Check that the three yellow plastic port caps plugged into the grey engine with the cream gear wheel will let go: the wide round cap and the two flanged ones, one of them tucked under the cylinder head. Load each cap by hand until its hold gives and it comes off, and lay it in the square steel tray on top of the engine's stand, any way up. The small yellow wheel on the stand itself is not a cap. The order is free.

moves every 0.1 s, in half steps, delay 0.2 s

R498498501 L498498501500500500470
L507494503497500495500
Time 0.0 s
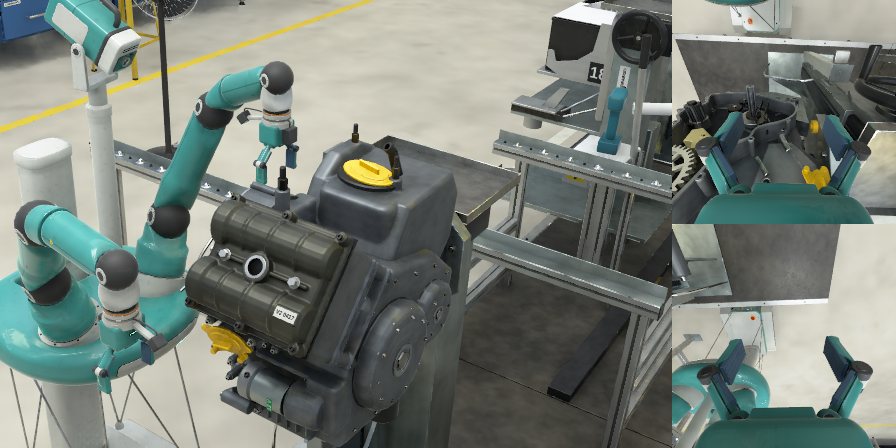C528 R412765586500600500443500418096e362713638 L473722718500600500557500582096e432701764

L518488505490500485460
L533482506482500474460
L546478510475500464460
L554474511472500459460
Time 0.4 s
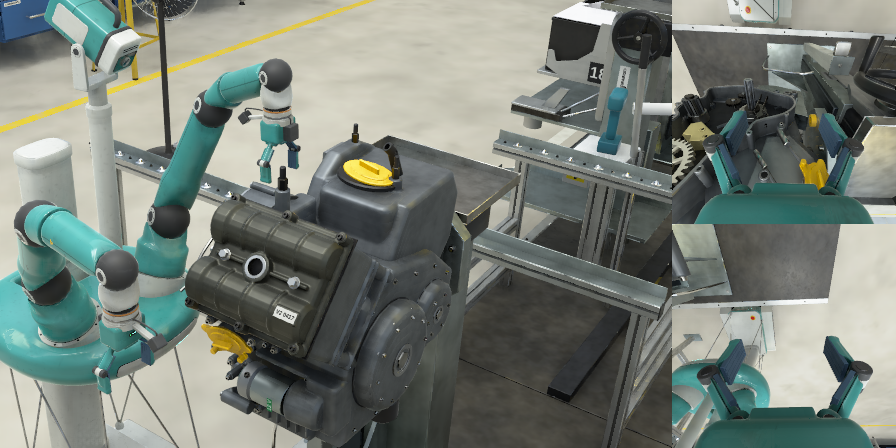C528 R412765586500600500443500418096e362713638 L477720719510599493557500582077e430700769

L554470511470500457460
L556470510470500457472
L556470510469500456500
L551472511472500459500
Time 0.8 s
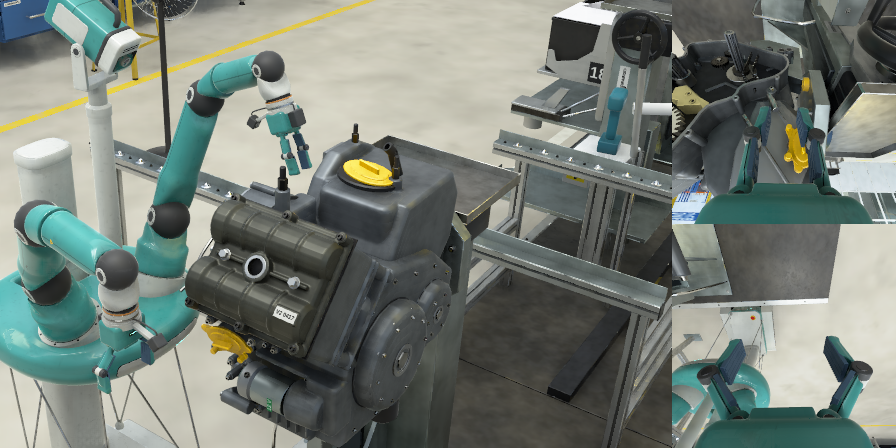C528 R412765586500600500443500418096e362713637 L488715721536590475557500582026e425699779

L544474511475502464500
L533478506481502472500
L522484504486500480500
L511490502492500488500
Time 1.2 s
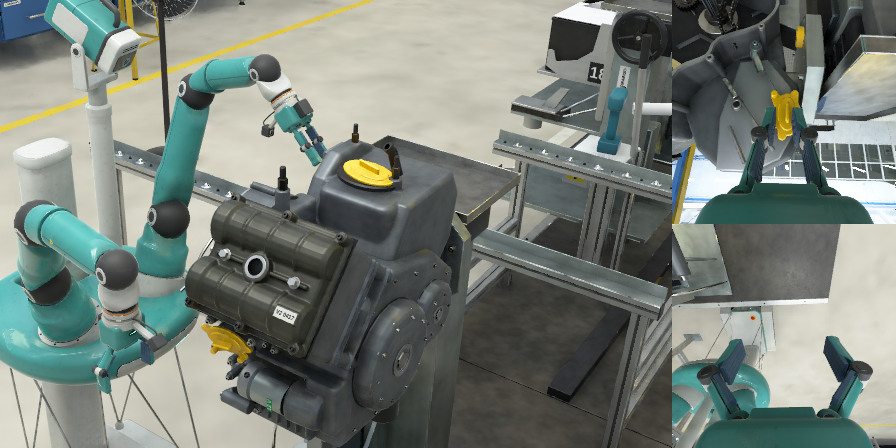C528 R412765586500600500443500418096e362713637 L499710723559569458558500582020e417699792

hold
hold
hold
hold
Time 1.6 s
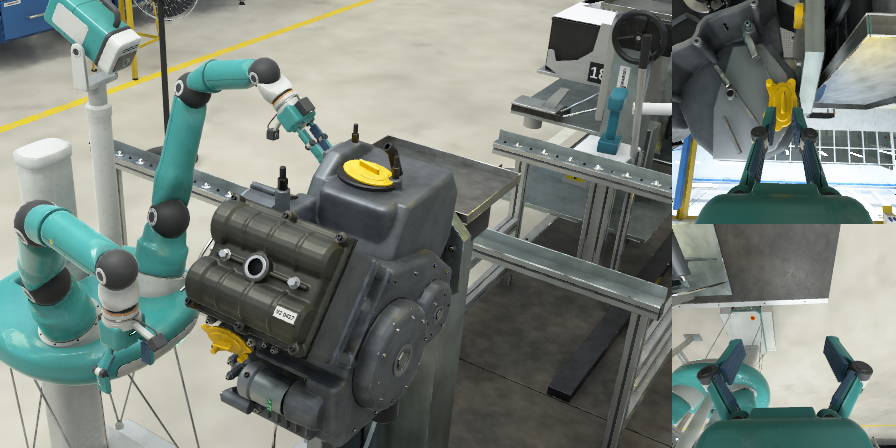C528 R412765586500600500443500418096e362713638 L500709723563564456558500582020e416700794

hold
hold
L498496501
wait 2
L500500500
L507506495
L513512491
L522520482
L527528479
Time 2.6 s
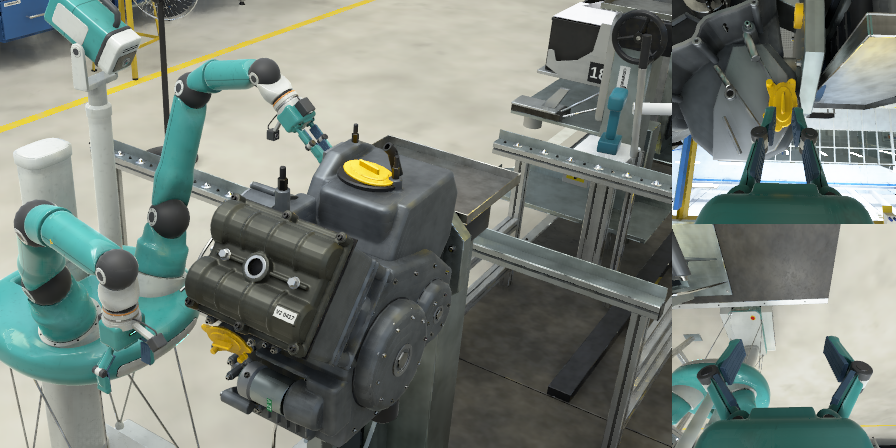C528 R412765586500600500443500418096e362713638 L501710722562564456558500582020e416700793

L528526481
L521518485
L513512491
L507506495
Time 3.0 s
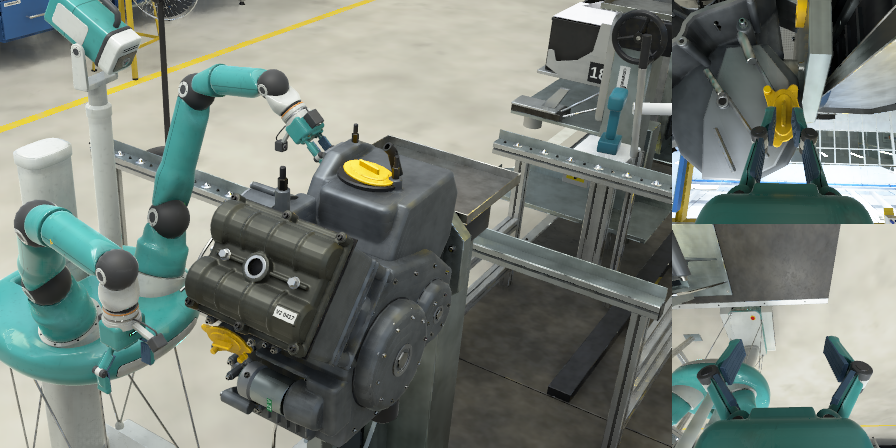C528 R412765586500600500443500418096e362713638 L507716718562564456558500582020e420699789

hold
L500498500500498500500
L498498501500498500480
hold
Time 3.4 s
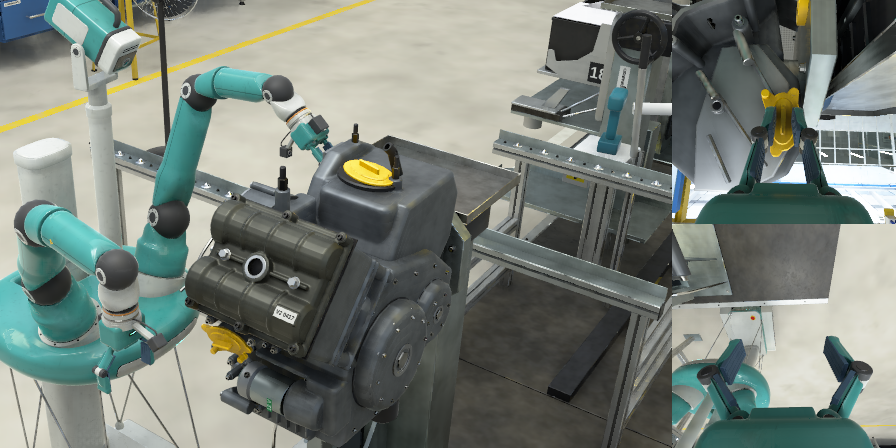C528 R412765586500600500443500418096e362713638 L509717717563564456558500582020e420699789

hold
hold
hold
hold
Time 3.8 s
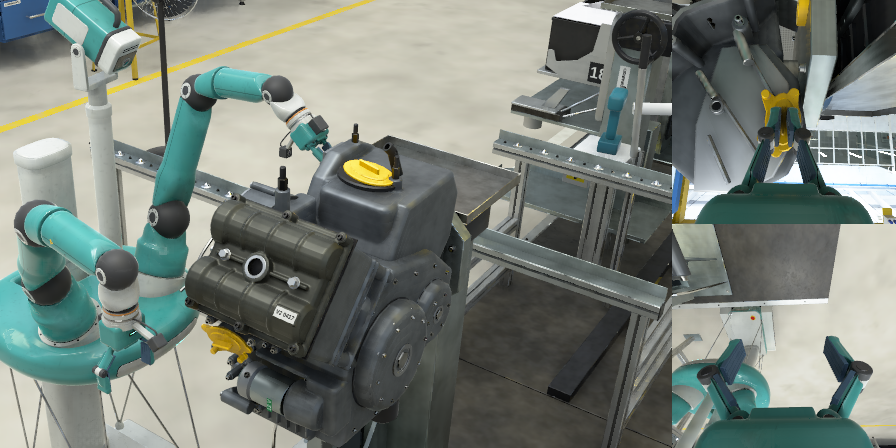C528 R412765586500600500443500418096e362713638 L508717717563564456557500582005e420699789

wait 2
L496496505
L490496510
L475492517
L463488523
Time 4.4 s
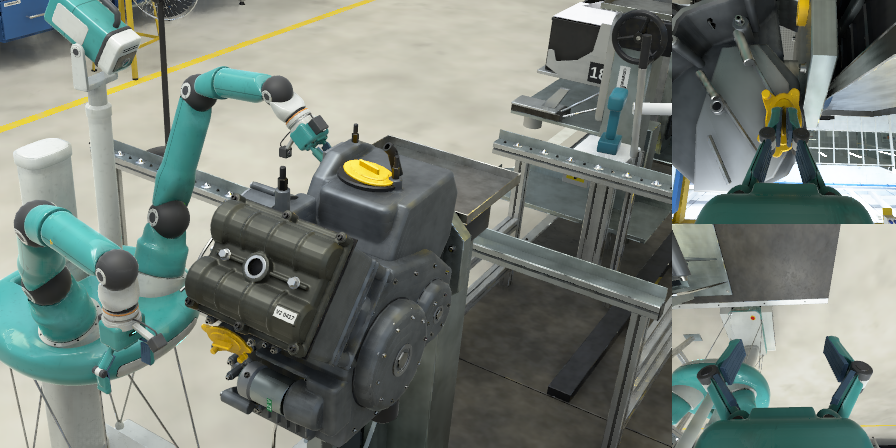C528 R412765586500600500443500418096e362713638 L508717718563564456557500582005e419699790

L464488525
L472490519
L485494510
hold
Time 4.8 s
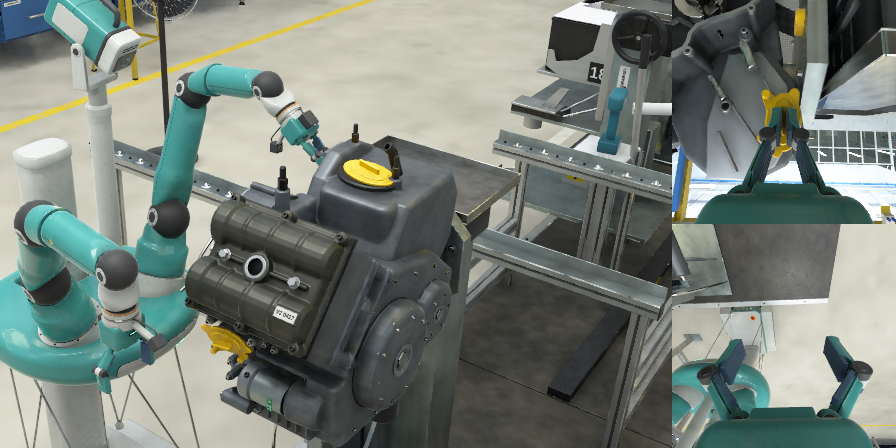C528 R412765586500600500443500418096e362713637 L501716722563564456557500582005e414700795

hold
L496490505491492504500
L494480512479482512500
L492472520468470520500
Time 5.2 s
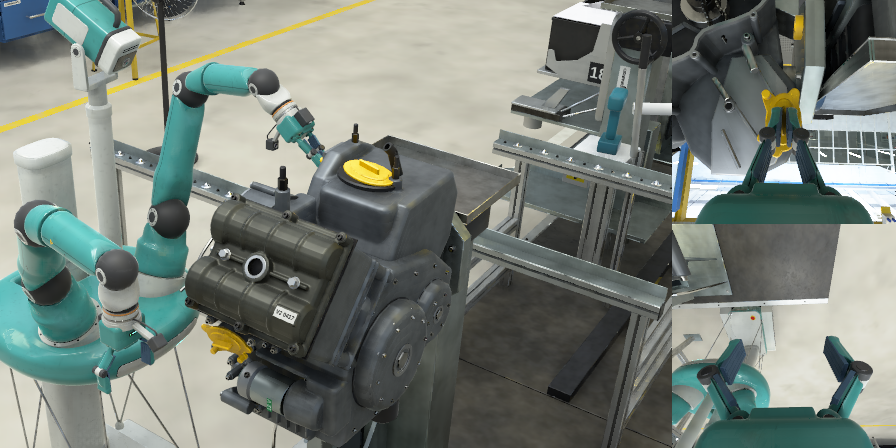C528 R412765586500600500443500418096e362713638 L500715723563564456556501583005e414700796

L495468525458462527500
L497468527454458529500
L499470527454458529500
L505476528457458530500
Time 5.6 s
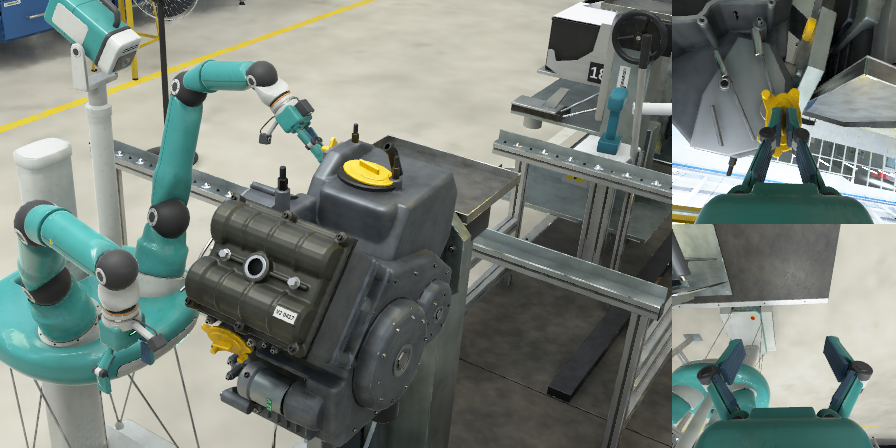C528 R412765586500600500443500418096e362713638 L499710727563563454533532589005e412700798

L508480529457458530500
L509484528458456531500
L512486528458456531500
L517490527458454531500
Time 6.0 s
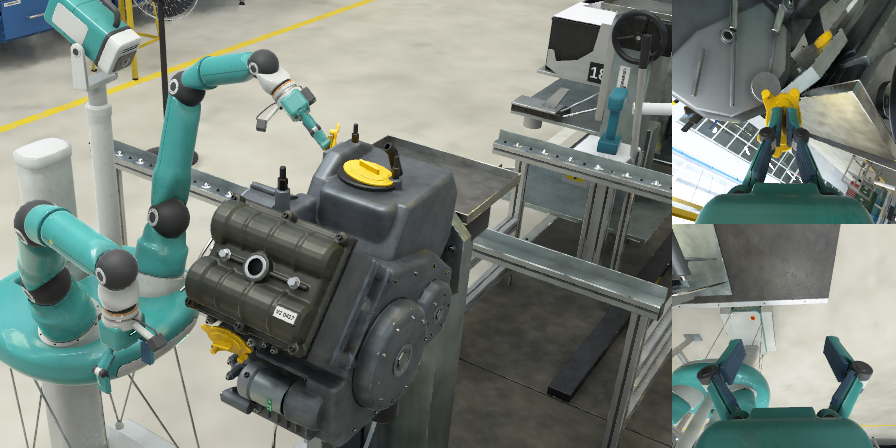C528 R412765586500600500443500418096e362713638 L500705733564562454500560580005e411700798

L519494528458454531500
L521496527461454532500
L521498527461454532500
L524502525461454532500
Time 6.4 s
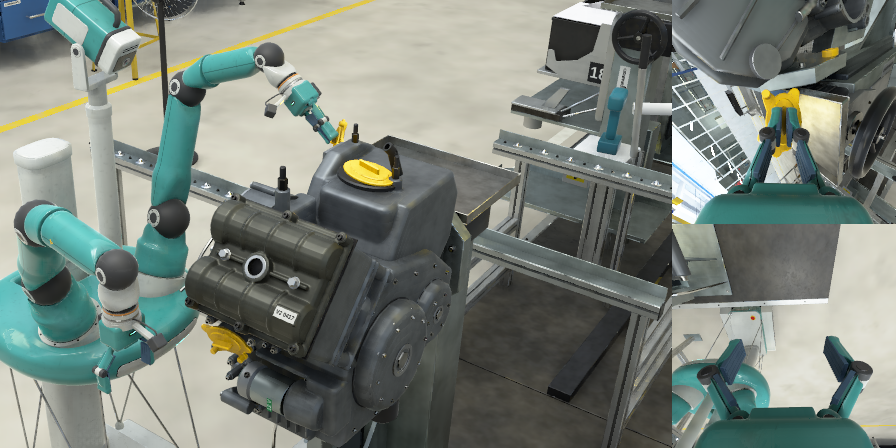C528 R412765586500600500443500418096e362713638 L504704739564563456460576551005e412700797

L526506523461454532500
L528508522463452531500
L529510521464452532500
L530512518464452532500
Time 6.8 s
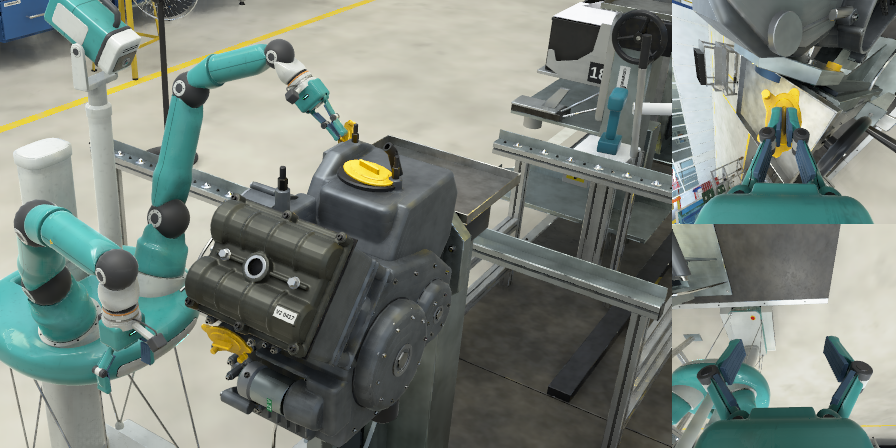C528 R412765586500600500443500418096e362713638 L510705745562567459428570504005e416699793

L530516516464452532500
L532520514463452531500
L531522513464452532500
L531524510464452532500
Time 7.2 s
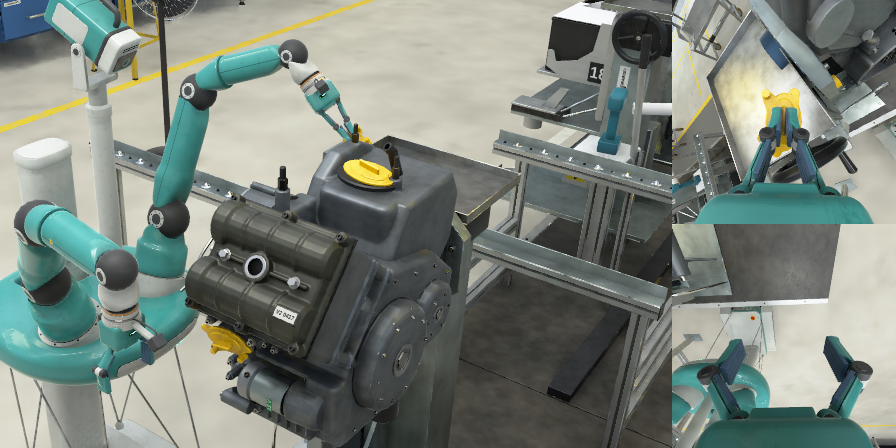C528 R412765586500600500443500418096e362713638 L516708748560571462420546460005e422700790

L532528507466452531500
L529540504470458528500
L524550500477466523500
L516554499486482512500
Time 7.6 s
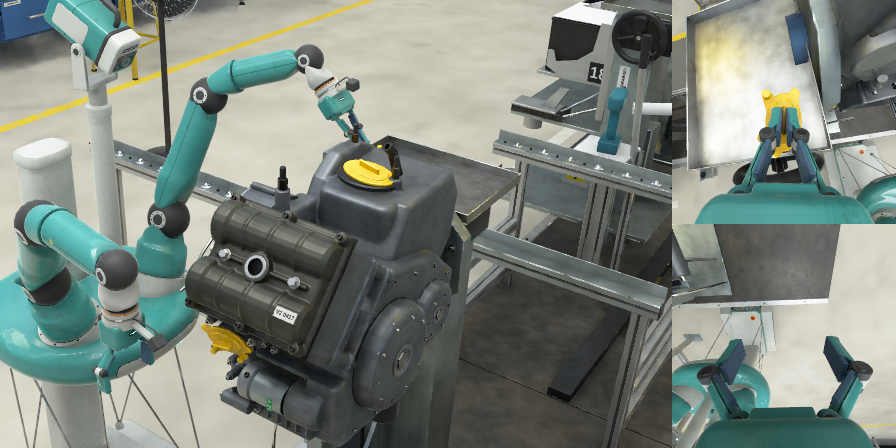C528 R412765586500600500443500418096e362713638 L523715750555575464434512426005e429701787

L506548498495494503500
L500530500
L498516501
hold
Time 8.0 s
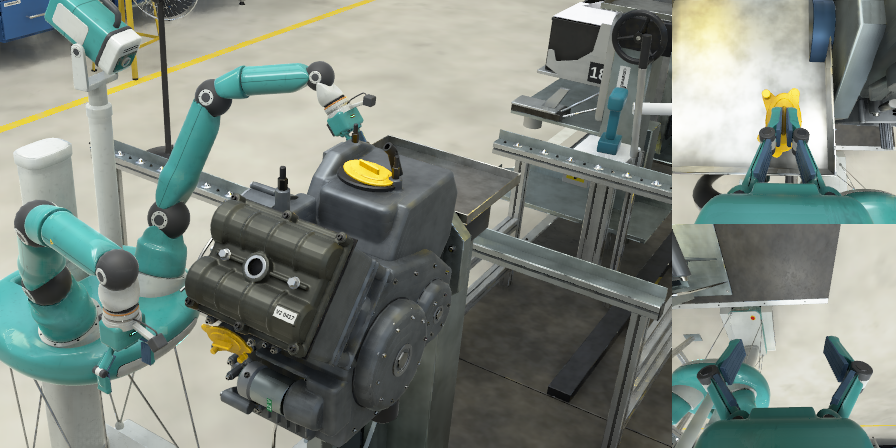C528 R412765586500600500443500418096e362713638 L527725750553576463443500418005e429702787

hold
hold
L500498500500500500514
hold
hold
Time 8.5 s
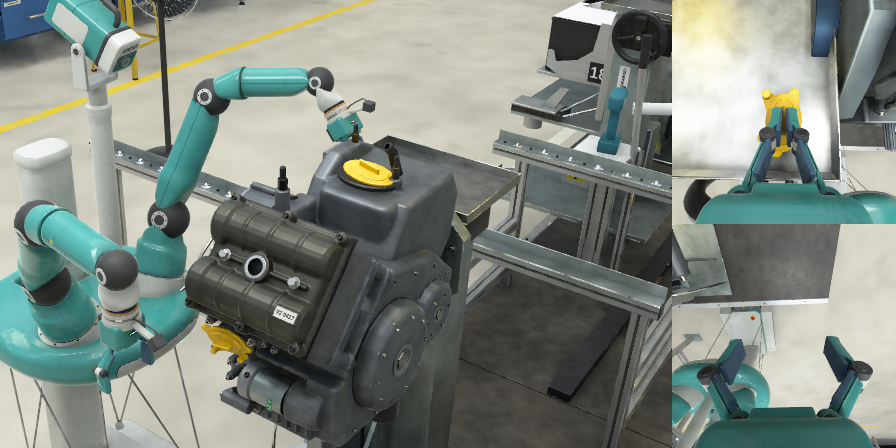C528 R412765586500600500443500418096e362713638 L527728750553576463443501418005e428701788

hold
hold
hold
hold
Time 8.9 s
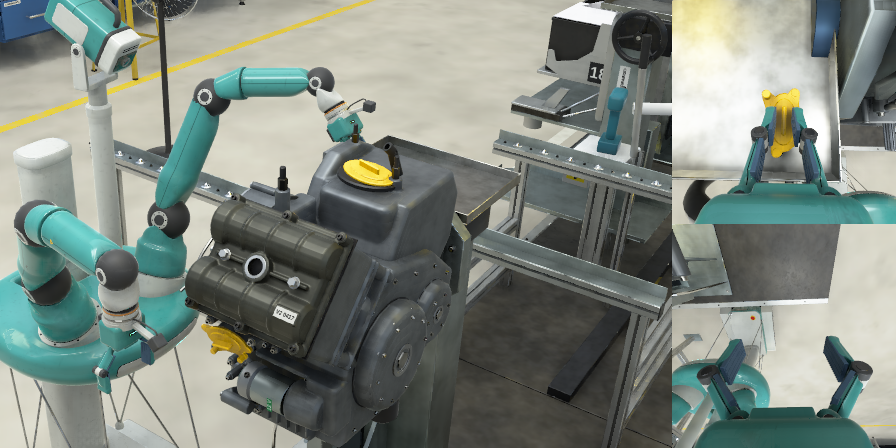C528 R412765586500600500443500418096e362713638 L527728750553577464443500418020e428701788

hold
R500492500 L498492501
R500482500e500486500 L498482501e500484500
R500468500e500466500 L498468501e500466500
R498454501e500456500 L498454501e500456500
R498444501e500458500 L498444501e503458498
R498446501e501460502 L498446501e503460498
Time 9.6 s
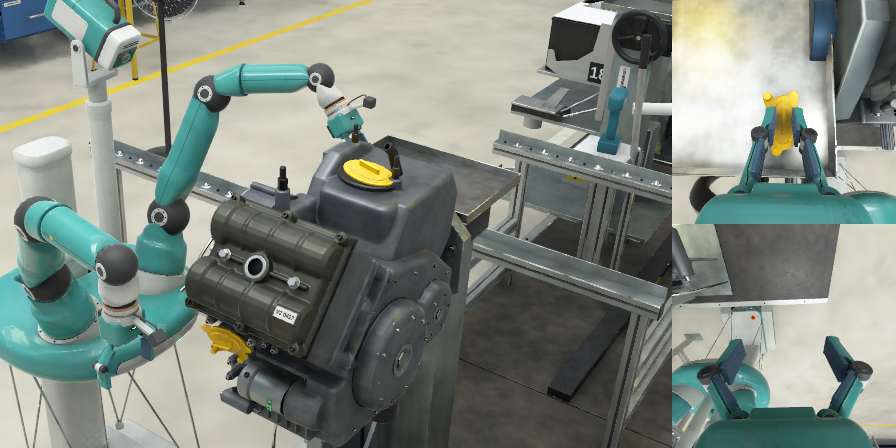C528 R412760586500600500443500418096e363708637 L527723750553577464443500418020e428696788

R498456501e500460500 L500456500e502460499
R500458500e500460500 L500458500e500460500
R500458500e500460500 L498458501e500458500
R498458501e500458500 L498458501e498458501
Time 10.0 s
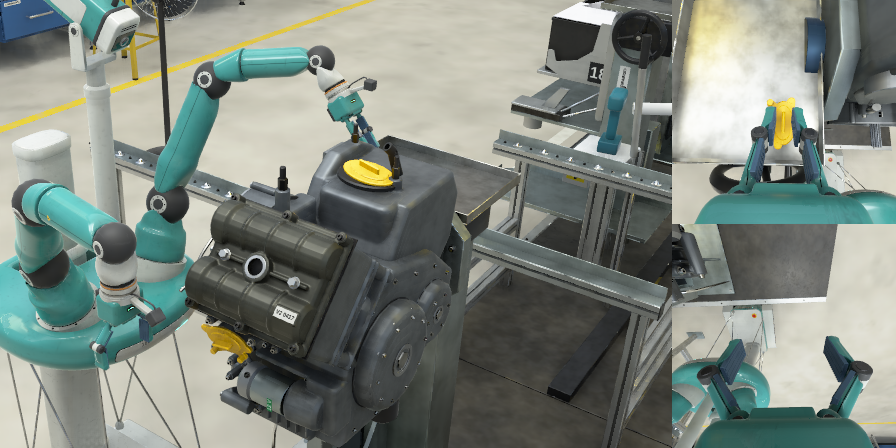C528 R412751586500600500443500418096e363701638 L527714750553577464443500418020e429689787

R498460501e498458501 L498460501e498458501
R500468500e497458499 L498468501e497458502
R500484500e497474499 L498482501e497474502
hold
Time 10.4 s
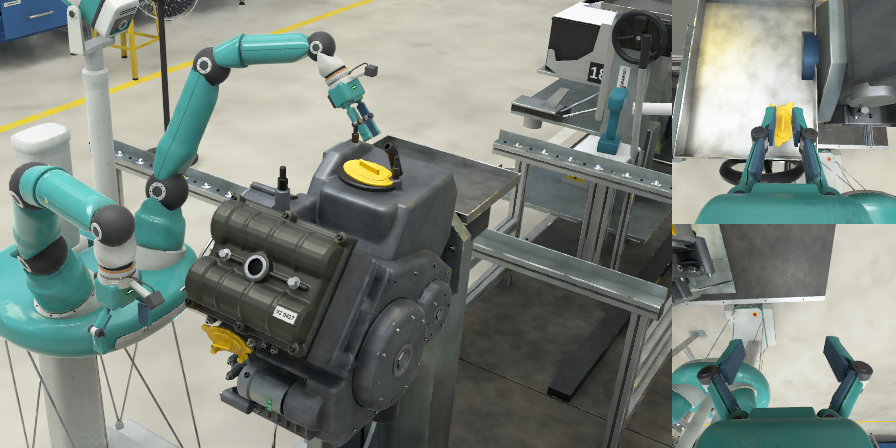C528 R412742586500600500443500418096e363692638 L527705750553577464443500418020e429680787

L500498500
hold
hold
R498496501 L490478490498504497500
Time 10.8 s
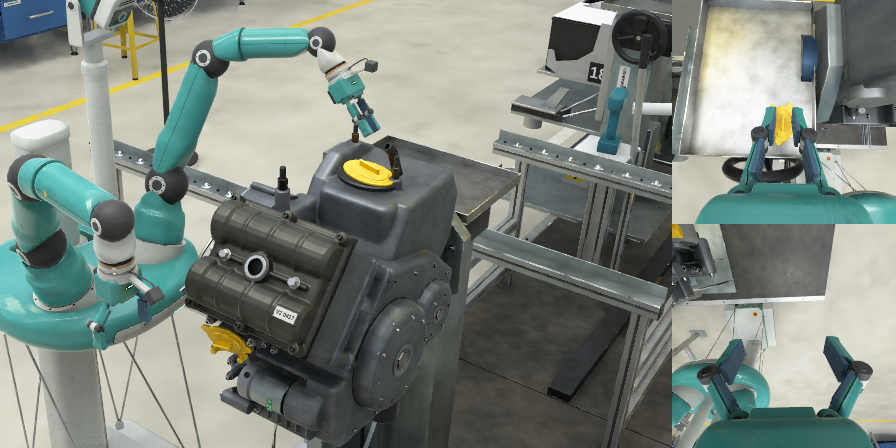C528 R412741586500600500443500418096e362689637 L527703750553577464443500418020e428677788

L480460478495506493500
L468438464492510491500
L460422452489514488500
L459418444489514488500
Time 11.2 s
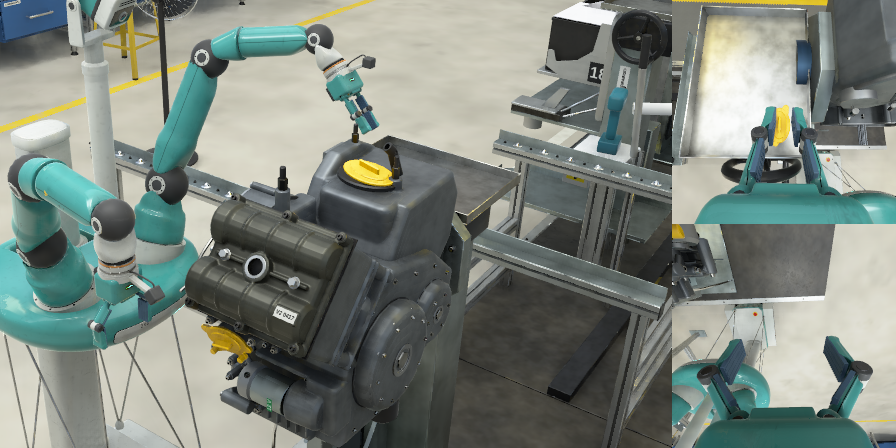C528 R412740586500600500443500418096e362689637 L525700747554575461441501419020e427676788

L461422437489514488500
L464432427490516490500
L466442419490518492500
L468452411491516494500
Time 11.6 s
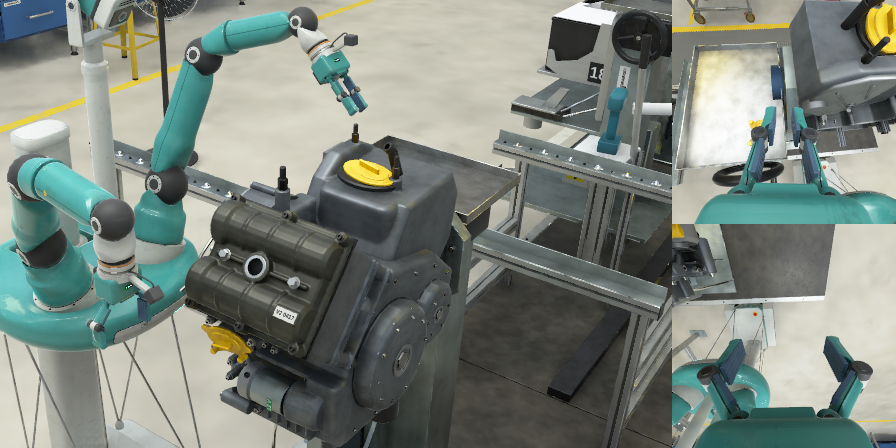C528 R412740586500600500443500418096e362689637 L516683735556567450433500425020e424675788

L471460406494516495500
L475466403495516496500
L480474400495516496500
L488484399495514496500
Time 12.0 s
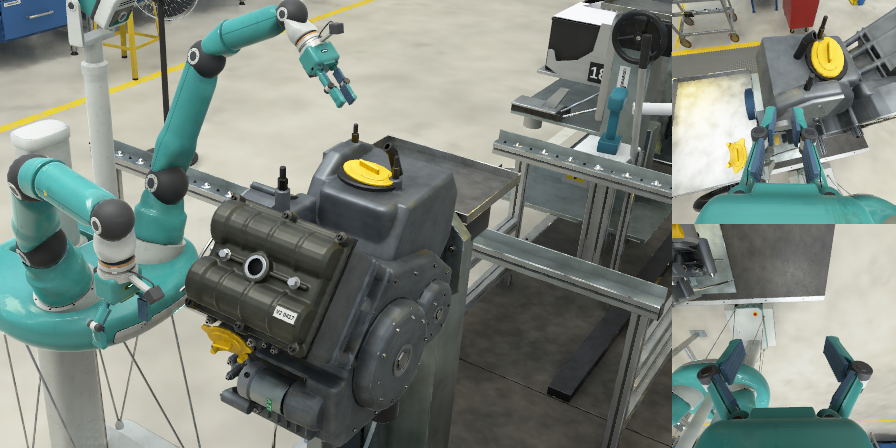C528 R412740586500600500443500418096e362689638 L509672714552561440424500435020e428675780

L501494400495510496500
L518508403
L532522410
L536528422
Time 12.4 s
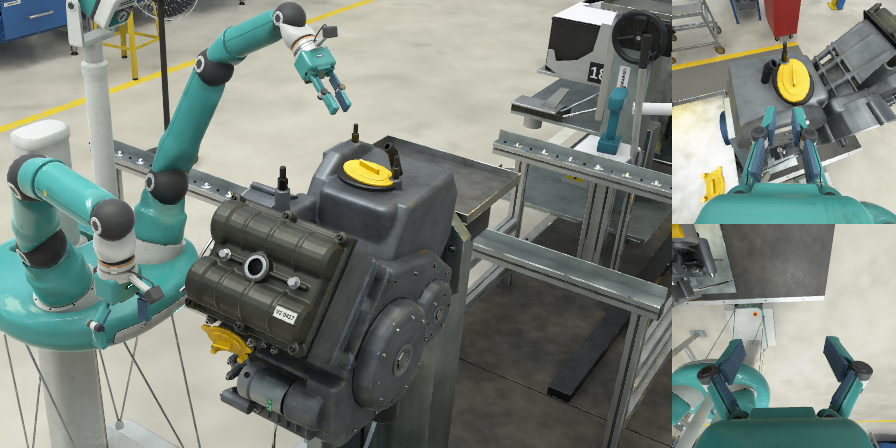C528 R412740586500600500443500418096e362689638 L507669694548558434419500441020e433677770

L533528436
L524518457
L515510475
L506502491
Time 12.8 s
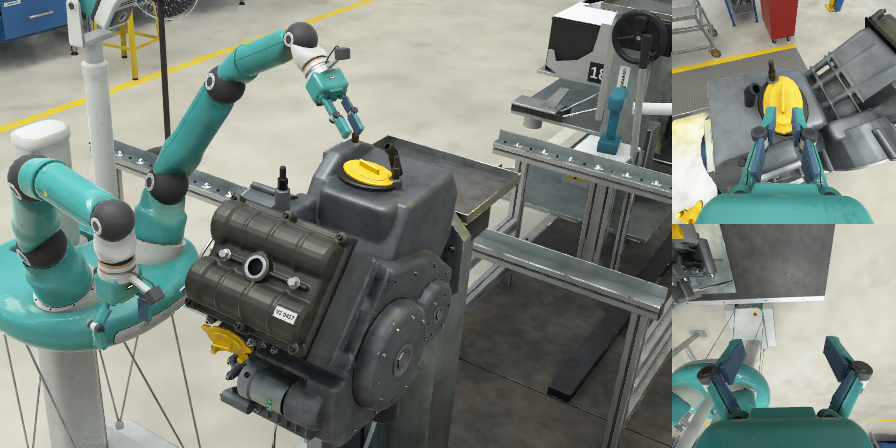C528 R412741586500600500443500418096e362689638 L515676675547558434419500442020e442683752

L502498499
hold
hold
hold
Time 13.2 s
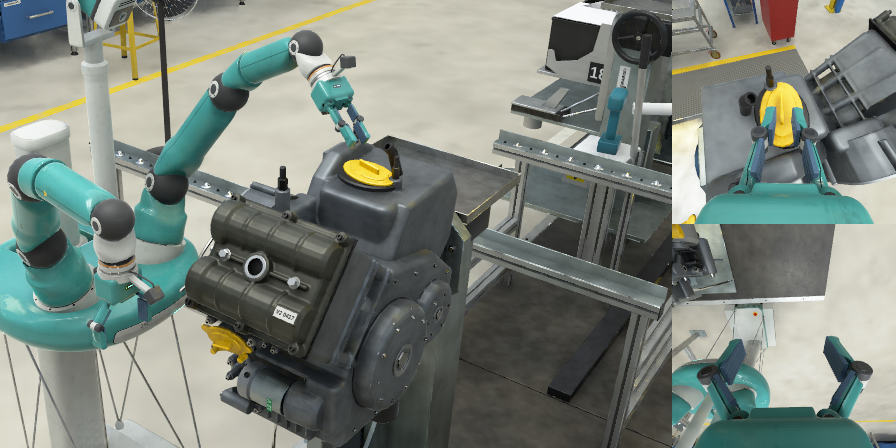C528 R412740586500600500443500418096e362689637 L516677673548557433419500442020e443684751

hold
L498496501
L498494501
hold
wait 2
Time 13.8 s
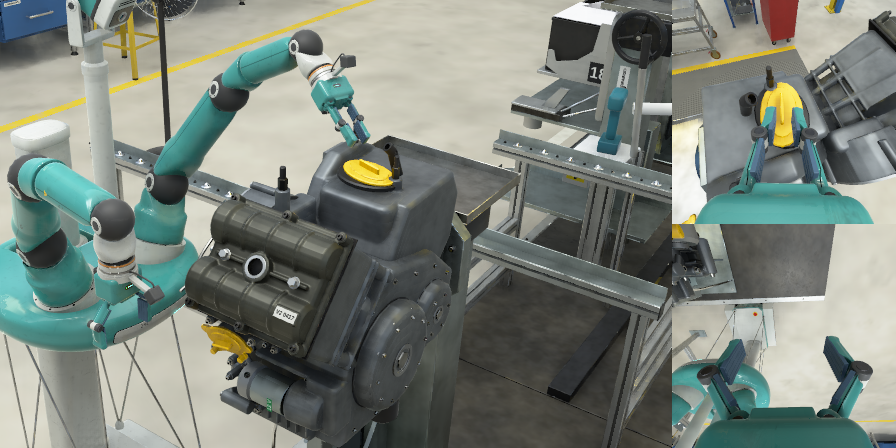C528 R412740586500600500443500418096e362689637 L516677673548557433419500442020e443684750

L504504495500498500500
L513514486
L519524475
L524530471
L521530474500498500500
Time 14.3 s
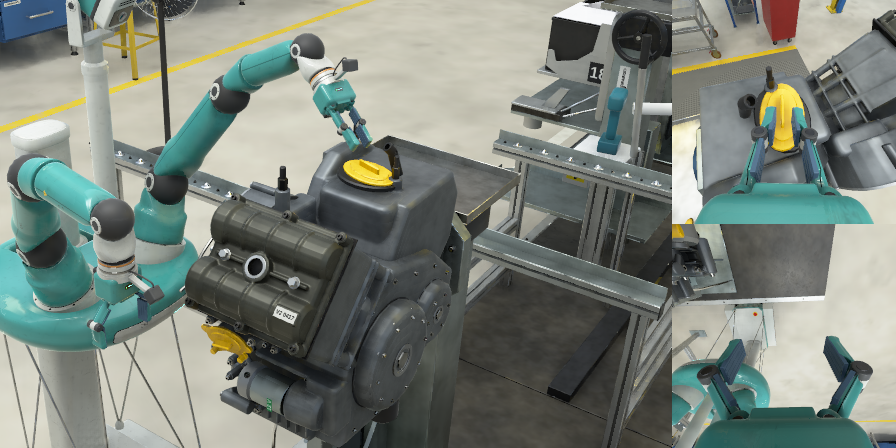C528 R412740586500600500443500418096e362689637 L519680670548557434419500441020e445686748

L515526483
L506518491
L502508496
L500502500
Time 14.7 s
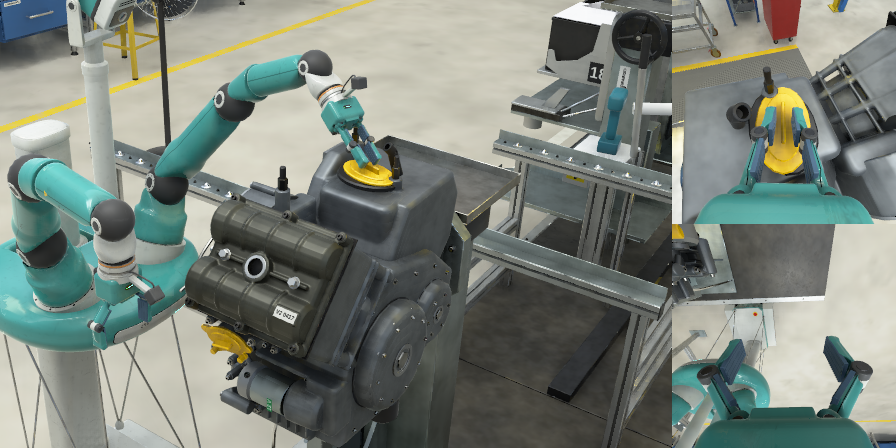C528 R412740586500600500443500418096e362689637 L522686666549558434420500440020e447688745

hold
hold
L498496501500500500480
hold
hold
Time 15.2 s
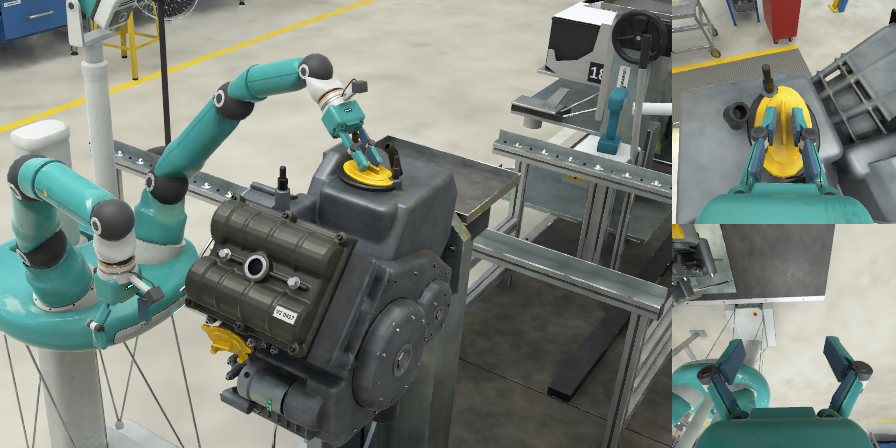C528 R412740586500600500443500418096e362689637 L523687666549558434420500440020e447688746

hold
hold
hold
hold
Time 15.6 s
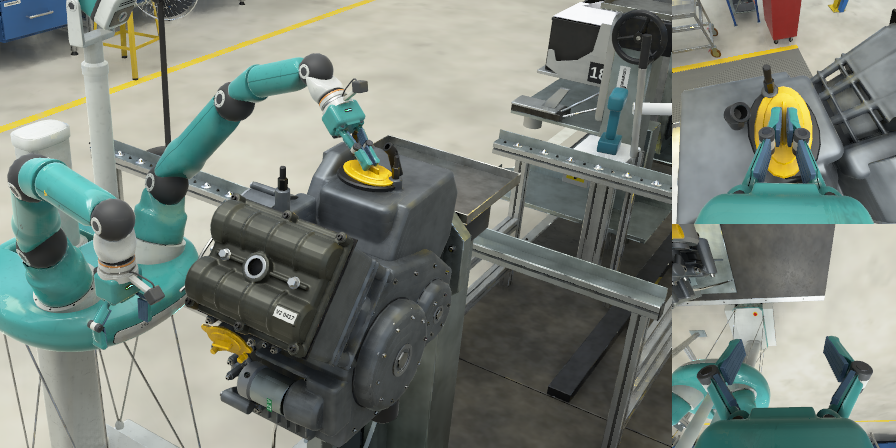C528 R412740586500600500443500418096e362689637 L523687666549558434420500440005e447688746

hold
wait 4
L494494499
L493490497
L485488493500504500500
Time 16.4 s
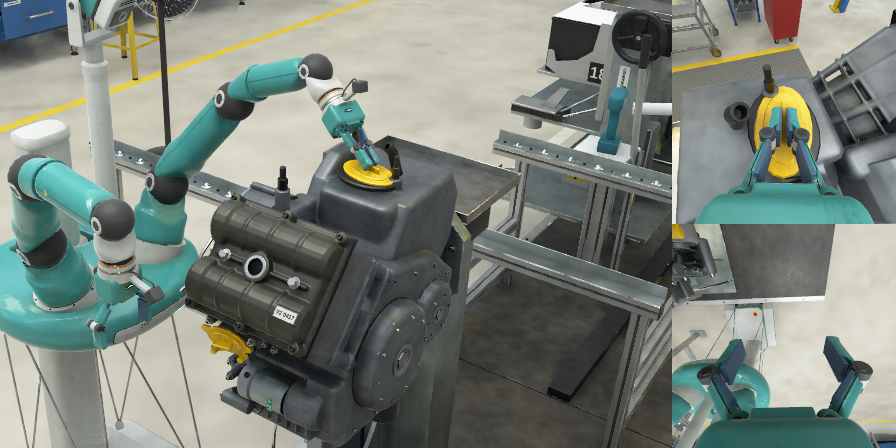C528 R412740586500600500443500418096e362689637 L523687666549558435420500440005e447688746

L478488489498504501500
L473482489497504499500
L471474493495506496500
L476458504491504494500
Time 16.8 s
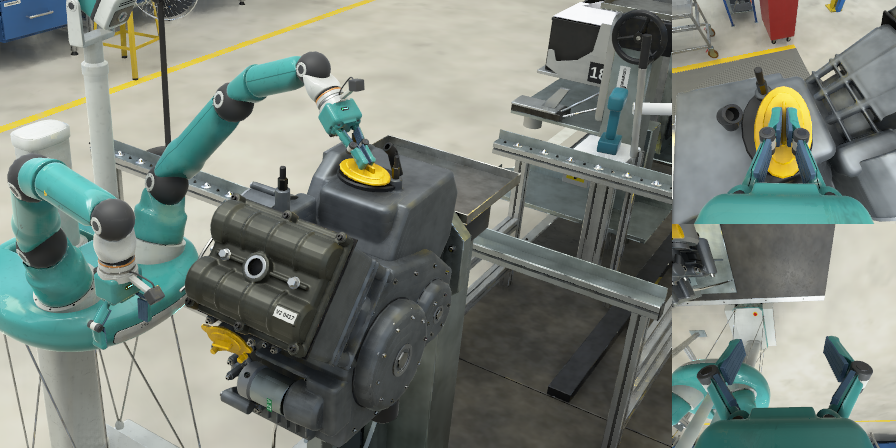C528 R412740586500600500443500418096e362689637 L520686664547558433419499442005e446688745

L484444516487502492500
L488450518489500491500
L491462511491500494500
L495478506495500496500
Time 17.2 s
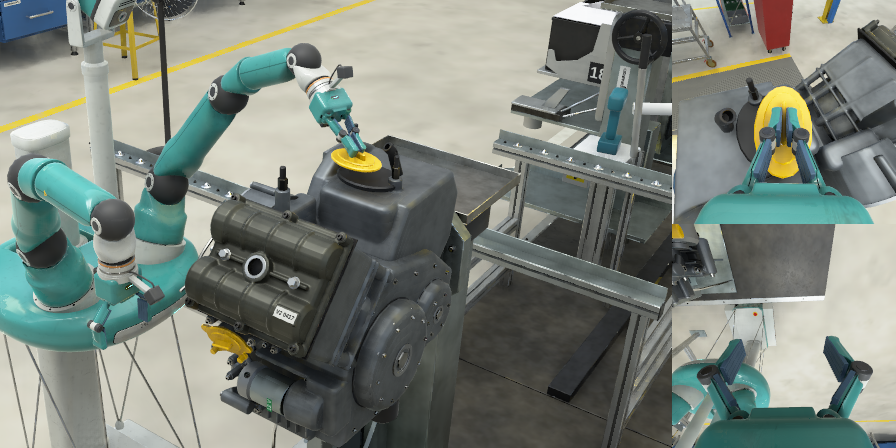C528 R412740586500600500443500418096e362689637 L515676665548550428417500444005e442683750

hold
hold
hold
L498496501
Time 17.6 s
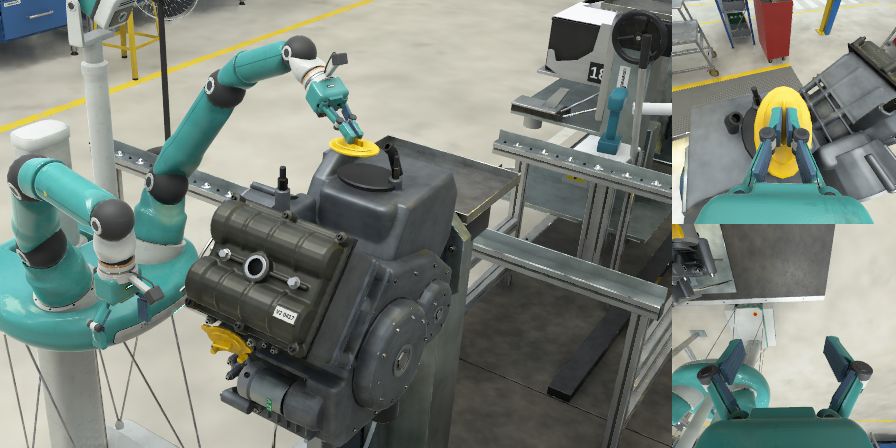C528 R412740586500600500443500418096e362689637 L514673666549547427417500444005e441682752

hold
L495492511
L488482528
L478470552
L468460573
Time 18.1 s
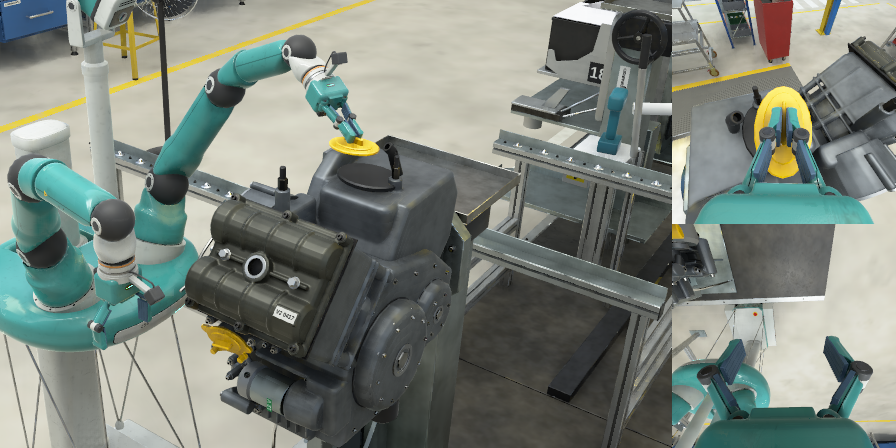C528 R412741586500600500443500418096e362689637 L514672668550547427417500444005e440681754

L474458589500498500500
L488468596500494500500
L511482597501490502500
L530496596502484503500
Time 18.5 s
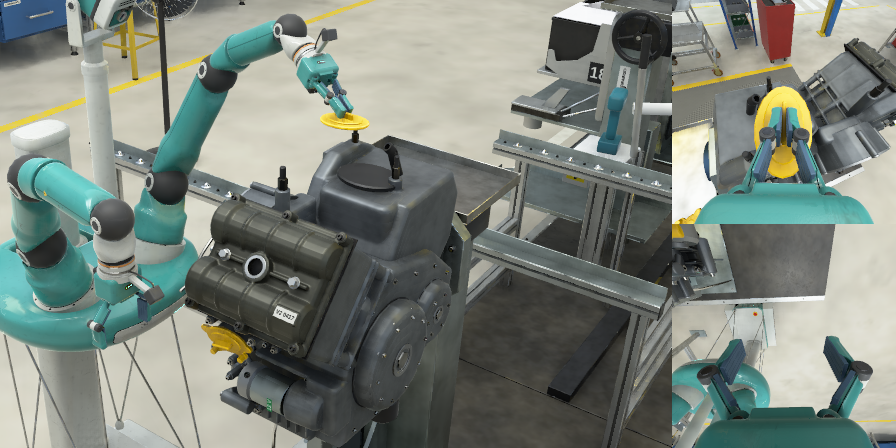C528 R412740586500600500443500418096e362689637 L509665684551546427418500443005e435678764

L545504593505482504500
L550508590505480504500
L552512590505478504500
L553518587505478504500
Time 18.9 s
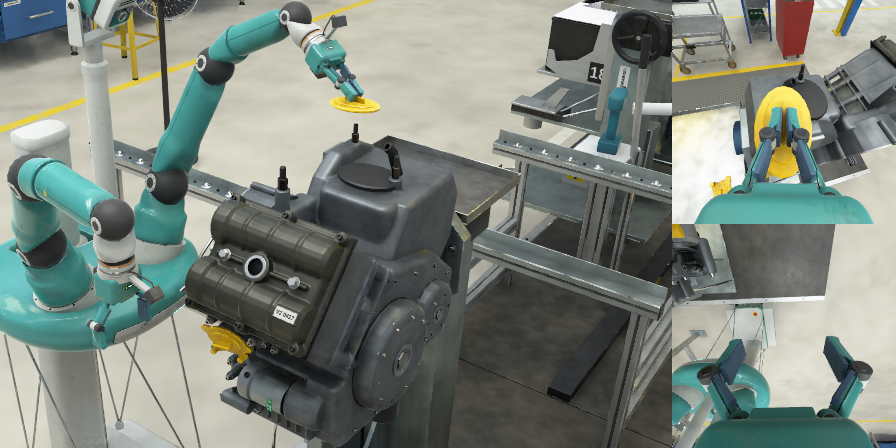C528 R412740586500600500443500418096e362689637 L518665707559549435426499433005e433677775

L557526582505482504500
L561536574505484504500
L565548562502486503500
L564558551502488503500
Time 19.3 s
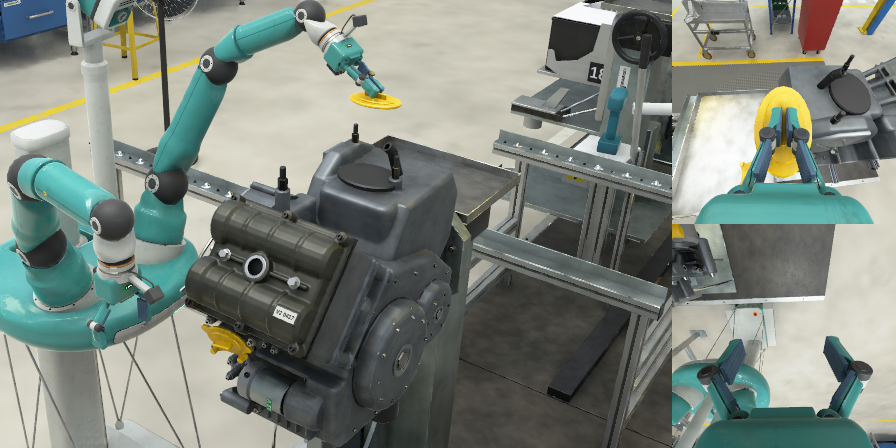C528 R412740586500600500443500418096e362689637 L530671724565553446436500423005e435678778

L563564542504490502500
L564568533504492502500
L564574529501494502500
L564574526501494502500
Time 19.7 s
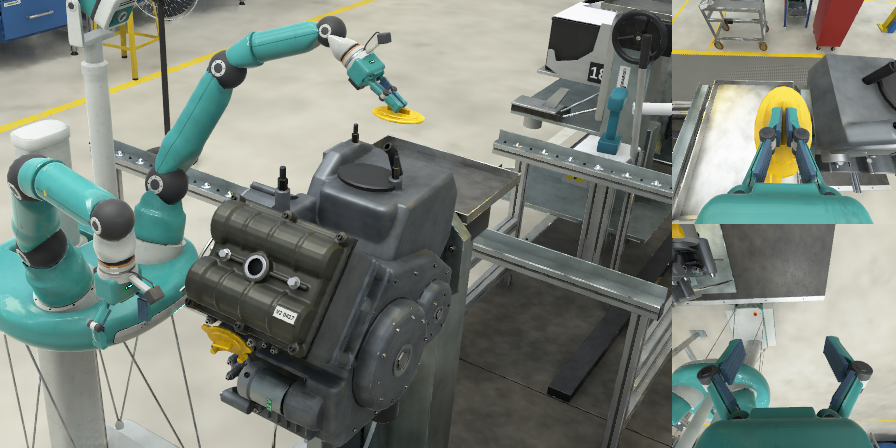C528 R412740586500600500443500418096e362689637 L542683733567555451441500419005e439680779

L561574526501494502500
L560576524504496502500
L554574521501496502500
L543570517501496502500
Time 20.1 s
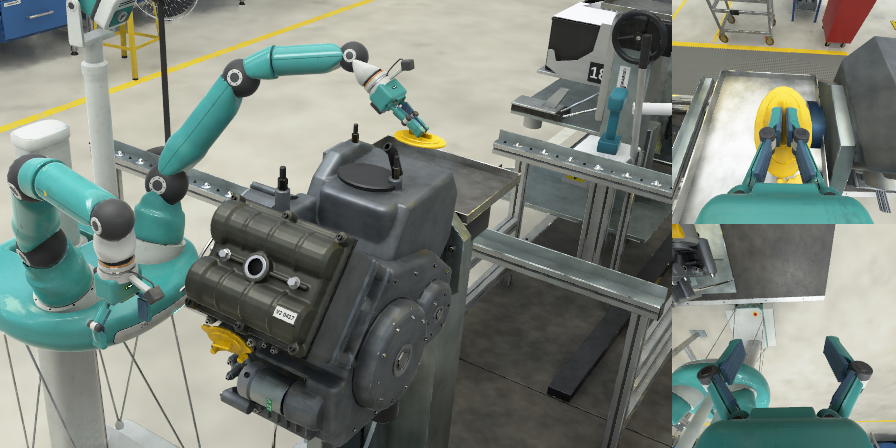C528 R412740586500600500443500418096e362689637 L558702739568558455445500417005e450687779

L528568510
L518566505
L511560502
L507552500
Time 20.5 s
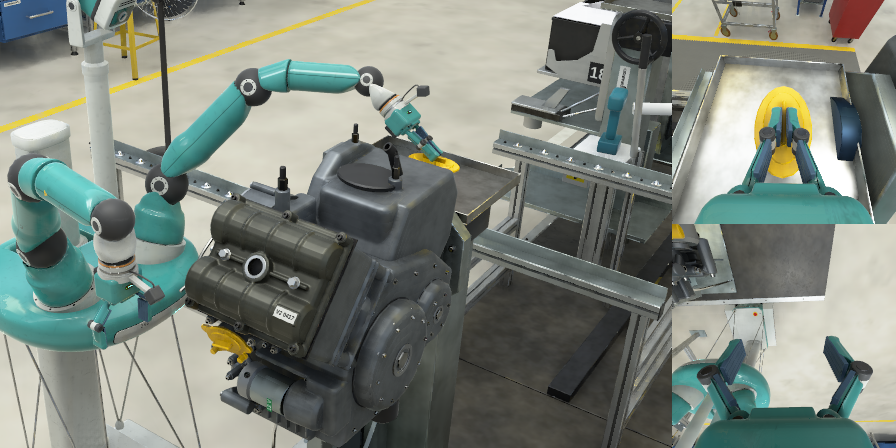C528 R412740586500600500443500418096e362689637 L565716741568558456446500416005e455691779

L502538499
L500522500
L498508501
L498502501
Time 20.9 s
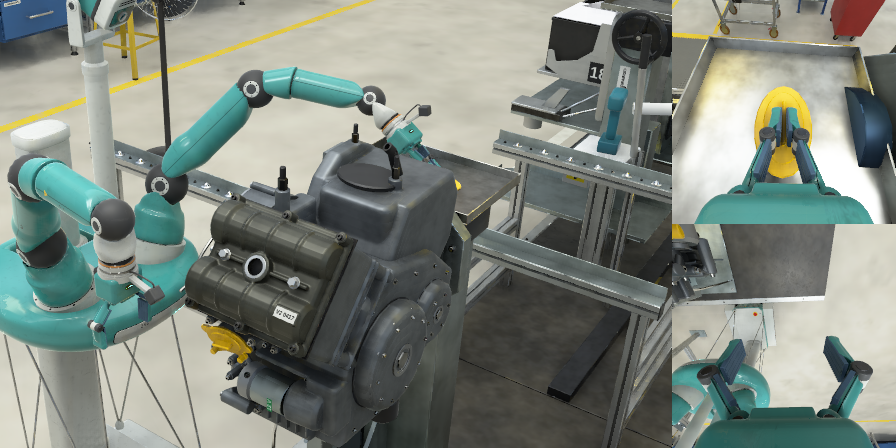C528 R412740586500600500443500418096e362689637 L567727741568558456446500416005e456692780

hold
hold
L498500501500500500514
hold
hold
